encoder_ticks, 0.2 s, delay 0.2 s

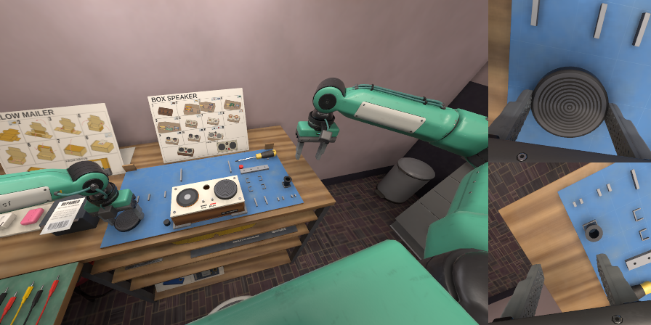R joints 95 73 -87 119 95 -96 -114, 479 -373 183, 0 -1 -100, 33 94 0, 59. L joints 104 49 -123 111 -89 66 55, 529 263 32, -1 0 -100, -7 -100 0, 80. Torso joints 580. Base. Camera 133 -26 574, 68 -23 -70, -32 -95 0
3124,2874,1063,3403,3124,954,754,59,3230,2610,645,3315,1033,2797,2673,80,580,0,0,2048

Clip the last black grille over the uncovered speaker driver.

3124,2875,1063,3403,3123,954,754,59,3268,2580,684,3344,1066,2838,2722,70,580,0,0,2048
